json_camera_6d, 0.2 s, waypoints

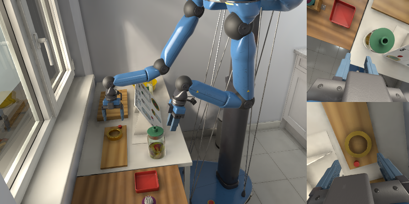R -236 97 1458, 5 92 38, -100 3 5, 94. L 88 116 1177, -21 88 43, -28 -47 84, 37. Base. Camera 925, -6 -86 -50
{"right": {"position": [-0.236, 0.097, 1.458], "rotation": [-0.035, 0.381, -0.924, -0.998, 0.034, 0.052], "gripper": 0.094}, "left": {"position": [0.088, 0.116, 1.177], "rotation": [-0.937, -0.057, -0.344, -0.279, -0.471, 0.837], "gripper": 0.037}, "base": [0.000, 0.000, 0.000]}

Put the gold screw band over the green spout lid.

{"right": {"position": [-0.238, 0.098, 1.460], "rotation": [-0.036, 0.378, -0.925, -0.998, 0.036, 0.054], "gripper": 0.094}, "left": {"position": [0.085, 0.115, 1.178], "rotation": [-0.938, -0.056, -0.343, -0.279, -0.468, 0.838], "gripper": 0.037}, "base": [0.001, 0.000, -0.002]}
